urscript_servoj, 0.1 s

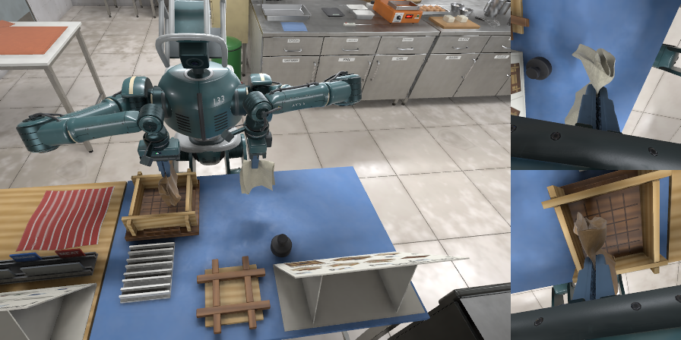R joints 105 40 -80 129 -69 98 -89, 305 -120 202, 0 -1 -100, 0 -100 1, 3. L joints 128 46 -100 122 121 -92 -17, 332 159 246, 0 1 -100, -100 0 0, 3. Torso joints 320. Base. Camera 939 57 862, -68 12 -72, 13 99 4
servoj([1.8349, 0.7067, -1.4029, 2.2473, -1.2015, 1.7105, -1.5567]) # right
rq_move(249) # right
servoj([2.2337, 0.8093, -1.7407, 2.1252, 2.1191, -1.6139, -0.2890]) # left
rq_move(248) # left
set_torso([0.320])
set_base([0.000, 0.000, 0.0000])

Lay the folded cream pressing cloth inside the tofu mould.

servoj([1.7734, 0.7221, -1.4547, 2.2969, -1.2938, 1.6601, -1.5431]) # right
rq_move(255) # right
servoj([2.2343, 0.8091, -1.7401, 2.1246, 2.1201, -1.6149, -0.2898]) # left
rq_move(255) # left
